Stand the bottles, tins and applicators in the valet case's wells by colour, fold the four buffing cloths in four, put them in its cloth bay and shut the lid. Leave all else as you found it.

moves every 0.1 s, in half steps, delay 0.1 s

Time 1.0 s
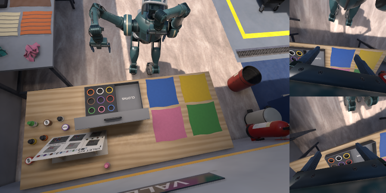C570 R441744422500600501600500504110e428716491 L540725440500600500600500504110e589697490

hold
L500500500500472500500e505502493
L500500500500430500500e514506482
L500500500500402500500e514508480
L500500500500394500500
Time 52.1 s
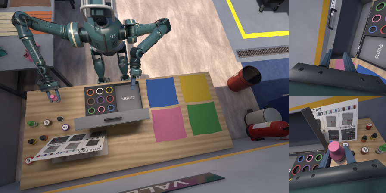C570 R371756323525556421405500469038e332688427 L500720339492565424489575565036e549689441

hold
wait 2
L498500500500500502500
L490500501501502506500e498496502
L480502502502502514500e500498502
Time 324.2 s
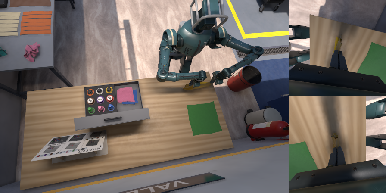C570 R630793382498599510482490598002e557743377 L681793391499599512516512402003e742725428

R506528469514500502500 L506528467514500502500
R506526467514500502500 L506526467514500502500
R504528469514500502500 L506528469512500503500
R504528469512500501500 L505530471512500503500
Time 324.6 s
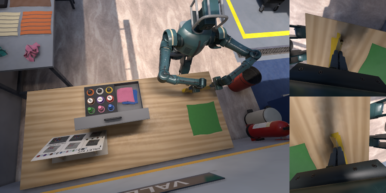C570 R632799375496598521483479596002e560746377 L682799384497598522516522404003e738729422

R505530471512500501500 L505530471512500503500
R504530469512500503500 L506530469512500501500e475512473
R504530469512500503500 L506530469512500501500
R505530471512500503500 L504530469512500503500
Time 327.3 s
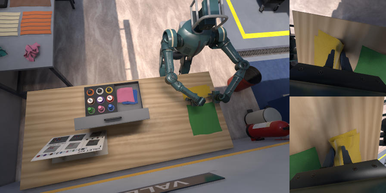C570 R634815359493590542484457589024e577755378 L685815369494590543515544411025e723742408

hold
R500494498 L500494498
R501482494498500500500 L501484494498500500500
R503470490494500499500 L501470488494506501500
R503462492488500497500 L502460484490514503500
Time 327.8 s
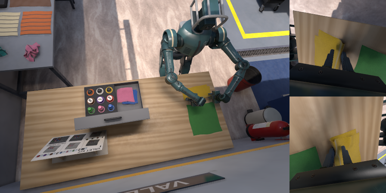C570 R635813358493591541484458589024e576754378 L685813368494590542514543411025e723740408

R500466496486500498500e477472495 L502462484491522505500e496474502
R498476502488500497500 L500472486493528507500
R499486508490500499510 L499484490495534509526
R499490510490500499500 L499490492495534511500
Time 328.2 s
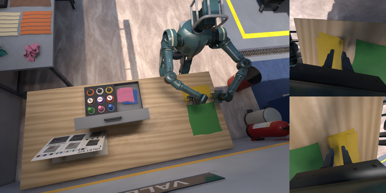C570 R634807358494594532483467593025e572749377 L686806365497593538497538407025e723736408

R500492514490500497500 L500492496497534510500
R498496516488500497500 L498492496497534508500
R498496516488500497500 L498494496495534509500
R498498516490500499500 L498494496495534509500
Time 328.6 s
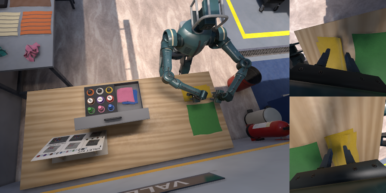C570 R634805361496597524483476595034e567748377 L685804364499593536471534411051e723737408

R498500516492500499500 L498496498495534509500
R498502516492500497500 L496498498495534509500e500492500
R498502516492500497500 L498500498495534511500
R500504516494500499500 L496500498495534511500
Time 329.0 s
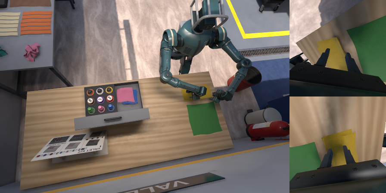C570 R634805365497598517483483597034e563748377 L685804363501594533447528420051e723736408

R498506516494500501500 L496502500495534509500
R498508516494500499500 L496502500493534509500
R498510518494500499500 L496502500493534509500
R500510518494500499500 L496502502495532509500
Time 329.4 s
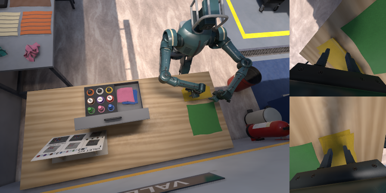C570 R634806368498599512482488598034e561748377 L684804363501596529427521435051e724736409

R498512520494500499500 L494502503495532511500
R498512520494500499500 L494504503493534511500
R498512520494500499500 L494506503493534509500e509498507
R500510518492500499500e494498501 L494506503493534509500
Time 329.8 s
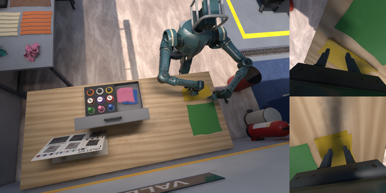C570 R633809372499600508482492598034e559750377 L683805364501597524412512454051e726737410

R498510518492500499500e498498500 L494504503493532509500
R498510518492500499500e496500500 L494502503493532511500
R498510518e496502500 L496504502495528509500
R499506512496500498500 L496502500497522506500
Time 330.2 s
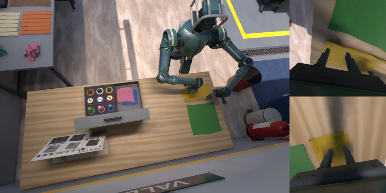C570 R633811377500600502482498598034e558749377 L682806364499598520403503476051e728737412

R501504506 L496502502498514504500
hold
hold
R500500500
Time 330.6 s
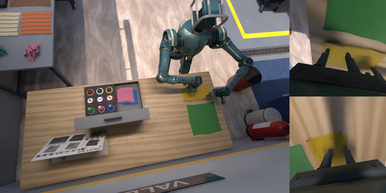C570 R633812378500600500482500598034e558750377 L681806365498598519401501484051e729738412

hold
hold
R500516500
R498532500
R498536502
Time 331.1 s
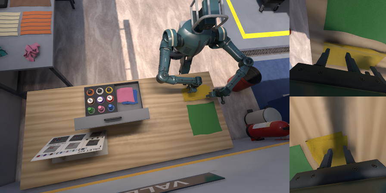C570 R633815378500600501482499598034e558751378 L681806365498598519401501484051e729738412

R500528500
R502518500
R500512500
hold
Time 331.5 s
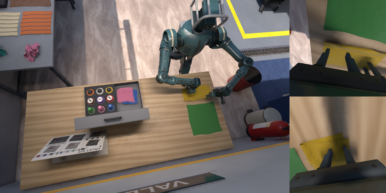C570 R633819378500600500482500598034e559753378 L681806365498598519401501484051e729737412

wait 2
R500506498500500502493
R500506496
R501506494500500500493
R501506492
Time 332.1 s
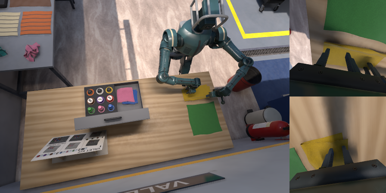C570 R633819378500600501482499598024e559753378 L681806365498598519401501484051e729738412

R499506492500500500493
R499506492
R501508490498500500493
R501508490
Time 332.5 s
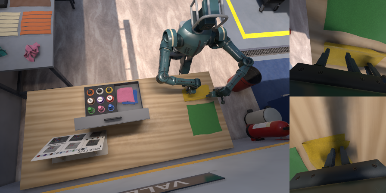C570 R633819376500600501482499598013e559753378 L681806365498598519401501484051e729738412

R499506492500500500496
hold
R500508498500502500497
hold
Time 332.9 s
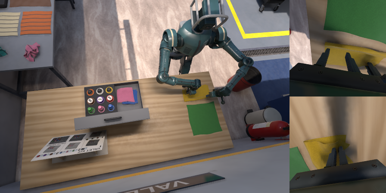C570 R634819375500600501482499598009e559753378 L681806365498598519401501484051e729738412

R498506498500500502497
hold
R500508500500500500500
hold
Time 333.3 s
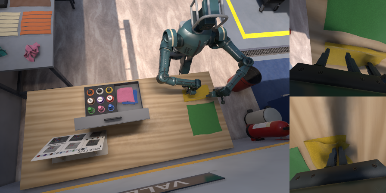C570 R634819375500600501482499598008e559753378 L681806365498598519401501484051e729738412

hold
R500500500
R498492500
R496486498500500500497
R494484499500500500497
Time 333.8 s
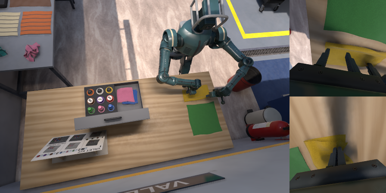C570 R633818375500600501482499598003e559753378 L681806365498598519401501484051e729738412

R494488499
hold
R500500500500500500504
hold
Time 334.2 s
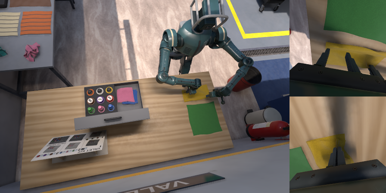C570 R632816375500600501482499598002e558752378 L681806365498598519401501484051e729737412

hold
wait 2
R494500497500494500500
R485500494500488500500
R481500492500486500500
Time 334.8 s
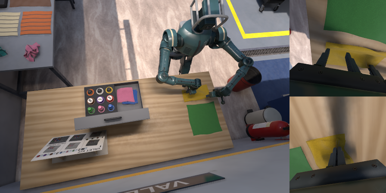C570 R632816374500600501480499598002e557752378 L681806365498598519401501484051e729737412

R483502492500488500500
R489504495500492500500
R496502498
hold
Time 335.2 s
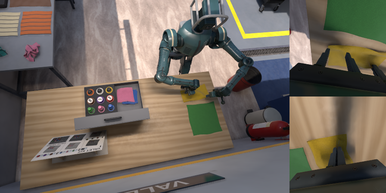C570 R629817373500600501472499596002e555752378 L681806365498598519401501484051e729738412

hold
R500500500500500500524
hold
hold
hold
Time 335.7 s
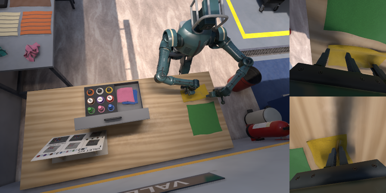C570 R629817373500600501472499596019e554752378 L681806365498598519401501484051e729738412

hold
hold
R502494502500502500500
R505484507500506500500
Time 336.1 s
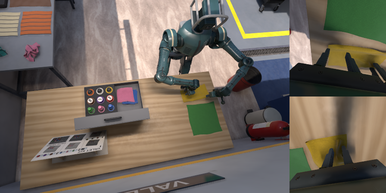C570 R629816373500600501473499596026e555752378 L681806365498598519401501484051e729738412

R510476513498514498500 L498500498
R514478518498524496500e508488497 L494500499
R519480522498534496500 L490500499500498500500
R521484522498536496500 L490500499
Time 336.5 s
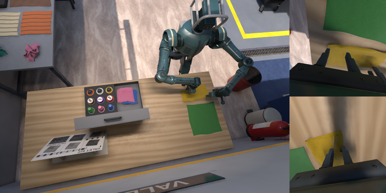C570 R632812377502600499489501599026e556749378 L680806364498598519401501483051e728738411

R516488516500528496500 L494500499
R507494507500514498500
R502498502500504500500
R500500500
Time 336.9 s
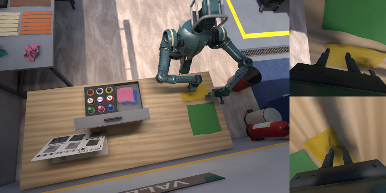C570 R634810379503600498502502600026e557749377 L679806364498598519401501483051e728738411

hold
R505498505500508500524 L496500498
R512492513500522498500 L490500497500498500500
R518488518498532496500 L486500498
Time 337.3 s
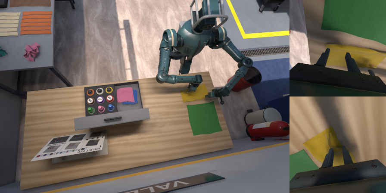C570 R635809380503600498509502600036e558750377 L678806364498598519402501483051e727738411

R518488516498536496500 L486500498498498500500
R516492516498538496500 L486502498498498500500
R516496516498538496500 L486502498500498500500
R516498514497536494500 L481500496500498500500
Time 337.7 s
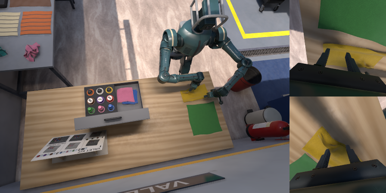C570 R638807384505600494536503593050e561750377 L675806364497598518402501481051e725738409

R516498512497536494500e510500499 L479500496500496500500
R513500510498536496500 L477500497
R515502510498536496500 L477500497500496500500
R514502512500536496500 L475500495
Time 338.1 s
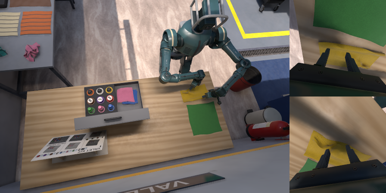C570 R641807386506599491559504581050e564751377 L671806363497598518402501479051e722738407

R514502512500536496500 L475500495498496500500
R514502512498538496500 L475500495
R513500510498538496500 L475500495500496502500
R515500510498536496500 L475502495
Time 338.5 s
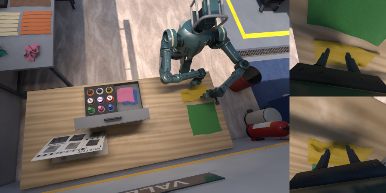C570 R644808388506599488579503561050e568753377 L665806362496598518403500476051e719739405

R513502510498536496500 L475502497500496500500e481494490
R514502512498536496500 L475500497
R514500512497536494500 L475498495498496500500
R511500509498532496500e518502502 L479500494
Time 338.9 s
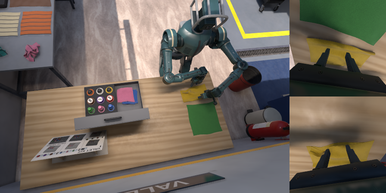C570 R647808391505599485592501538050e572755378 L660806361496598517403500474051e715738403

R509502507498524498500e514498500 L485502496
R504502503500514498500 L492500499
R502500502 L496500500
hold
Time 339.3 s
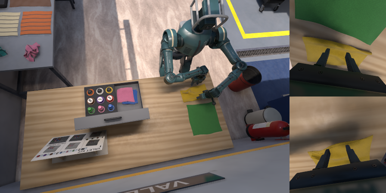C570 R649808392505598483596500527050e574755378 L658806361495598517404500473051e714739403

hold
hold
R503508492500498500500 L498512504
R504518483500496500500 L497524508502500498500
R506522479500494502500 L495530509
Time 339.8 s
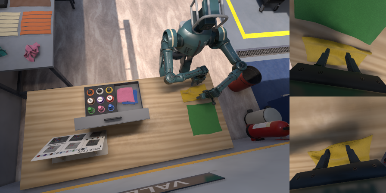C570 R649809391505598484596500528050e574756378 L658808361496598517404500473051e713740403

R506524481500494500500 L495528509502500498500
R505530489500496500500 L497532506
R502536496 L498536502
R500532498 L500534500
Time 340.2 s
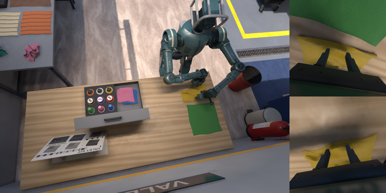C570 R650815388505599484595500531050e574759379 L657815363497598518404502473051e712743402

R500524500 L502524500
R500516500 L502516500
R500510500 L500512500
hold
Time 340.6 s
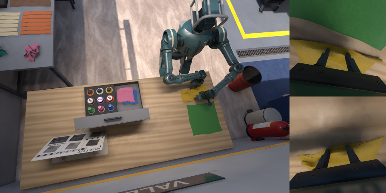C570 R650819387505599484595500531050e574760379 L657819363497598518404502474051e712746402

hold
R500510500 L502506500
R500510500500500500493 L502508500502500500493
hold
hold
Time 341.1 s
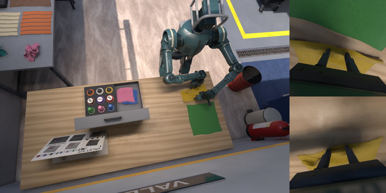C570 R650819387506598483595500531044e574760379 L657820363497598518404502473044e712746402

R498512500 L502508500
R498512500502500502494 L502508500500500500494
hold
hold
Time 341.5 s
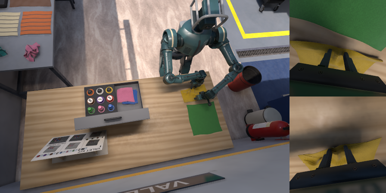C570 R650819387505599484595500531038e574760379 L657820362496598518404501473038e712746402

R498510500500500500500
R498510500500500500493 L502508500502500498494
hold
hold
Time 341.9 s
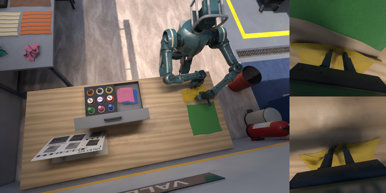C570 R650819387506598483595500531031e574760379 L657820362497598518404502474033e711746402

hold
R498512500502500502494 L502508502500500500493
hold
hold
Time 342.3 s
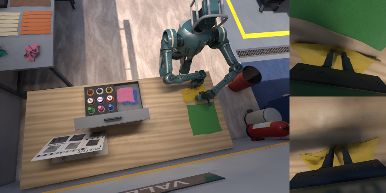C570 R650819387506599484595500531026e574760379 L657820362497598518404501474026e712746402

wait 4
R498510500500500500494 L502508502502500500494
hold
hold
hold
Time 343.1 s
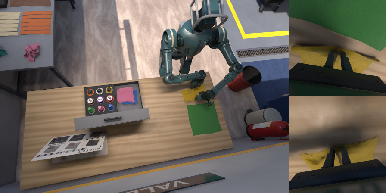C570 R650819387506598484595499531020e574760379 L657820362496598518404501474021e712746402

R498512500500500502493 L502508502502500498493
hold
hold
hold
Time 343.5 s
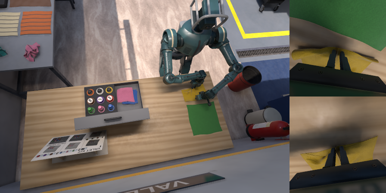C570 R650819387506598483595500531014e574760379 L657820362497598518404502474014e711746402

R498512500502500500495 L504508502502500500495
hold
R498512500500500502497 L504508502502500500497
R500512500500500502500
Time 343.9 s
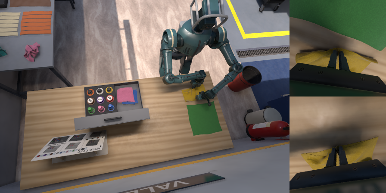C570 R650819387506598484595499531007e574760379 L657820363497598518404502474006e712746402

R500512502502500502497 L502508500500500500497
hold
hold
R500510502500500500500
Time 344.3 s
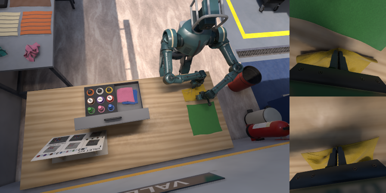C570 R650819387505599484595500531005e574760379 L657820362496598518404501474004e712746402

hold
R500512502500500500504 L502508500502500498504
hold
hold
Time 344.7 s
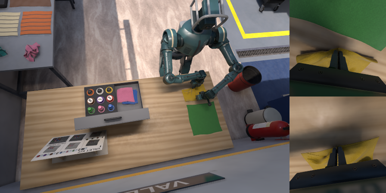C570 R650819387506598483595500531005e574760379 L657820362497598518404502474004e711746402

hold
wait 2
R500500502 L502496500
R500486502 L502482500e504484502
R500466500 L500464500e506476501
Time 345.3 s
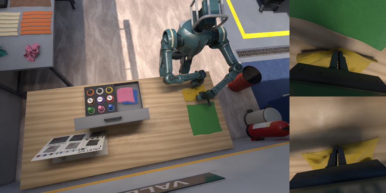C570 R650818387505598483595500531005e574760379 L657818362497598519404502474003e712745402

R498448502e501470492 L500448502e504470503
R498444502e499464492 L498444502500500500504e506468503
R498442502 L496442502
R495446505500502500500 L491446505498502500500
